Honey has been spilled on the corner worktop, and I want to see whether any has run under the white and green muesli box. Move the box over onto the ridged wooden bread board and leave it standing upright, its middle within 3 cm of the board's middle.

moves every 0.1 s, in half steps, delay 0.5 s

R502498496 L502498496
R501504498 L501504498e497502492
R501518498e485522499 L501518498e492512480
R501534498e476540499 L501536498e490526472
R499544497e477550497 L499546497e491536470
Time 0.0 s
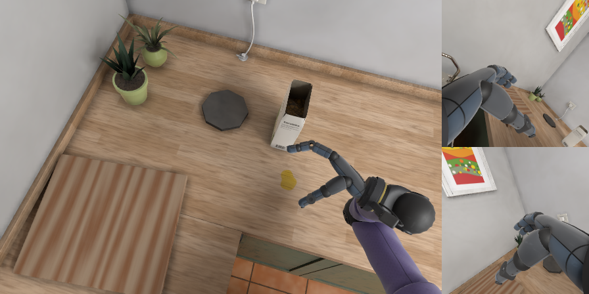C565 R544644304407537494482469593083t517489604i526592607m507592607e604707303 L480673181533518593593512465083t517511604i526408607m507408607e523728104

R501548498e480554494 L499548497e492536471
R504544497e479550496 L502544496e492534473
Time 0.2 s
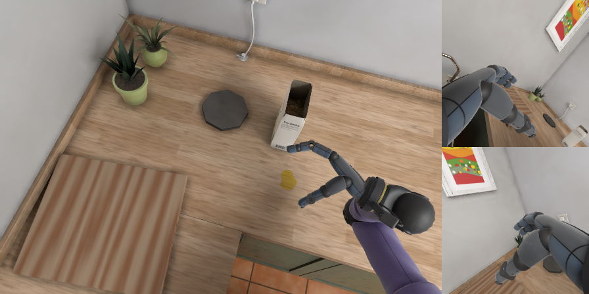C565 R544644304407537494482469593083t517489604i526592607m507592607e604707303 L480673181533518593593512465083t517511604i526408607m507408607e523728103

R504532497e471538503 L506532497e487530477
R505514498e465520507 L505516496e482518482
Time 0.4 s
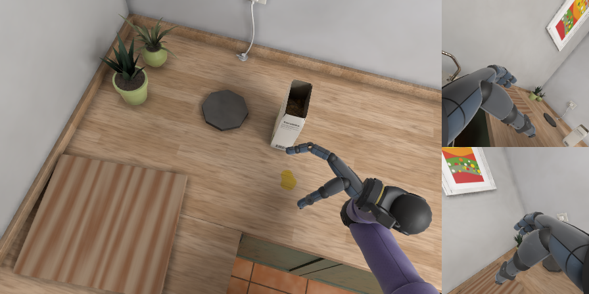C565 R544647304407537494482469593083t517489604i526592607m507592607e602709303 L480676181533518593593512465083t517511604i526408607m507408607e523729101

Re473504504 L504502497e488502489
hold
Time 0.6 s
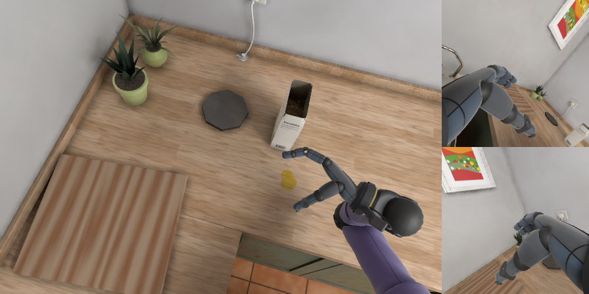C565 R543652304407537494482469593083t517489604i526592607m507592607e600715302 L479682181533518593593512465083t517511604i526408607m507408607e522733098

hold
hold
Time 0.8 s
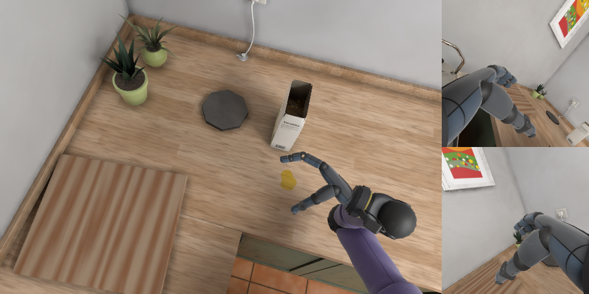C565 R544657304407537494482469593083t517489604i526592607m507592607e598721301 L479687181533518593593512465083t517511604i526408607m507408607e521736095

hold
R501498498502500496500
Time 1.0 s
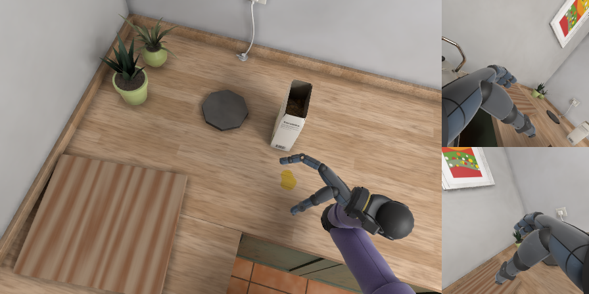C565 R544658304407537494482469593083t517489604i526592607m507592607e594723302 L479688181533518593593512465083t517511604i526408607m507408607e520739093

R502498496505498491500e524488510
R502496496510498485500e546474520
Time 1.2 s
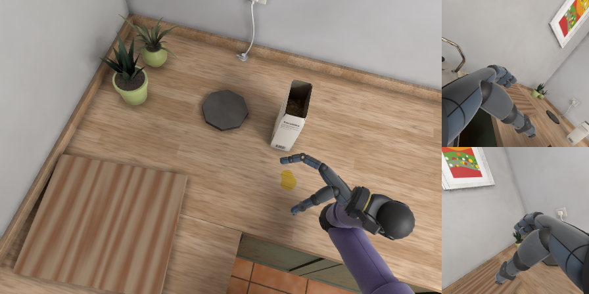C565 R544658304407537494482469593083t517489604i526592607m507592607e593723302 L480688181533518593593512465083t517511604i526408607m507408607e519738092

R503494499513498480500e557462525
R500494500516498474500e559452526
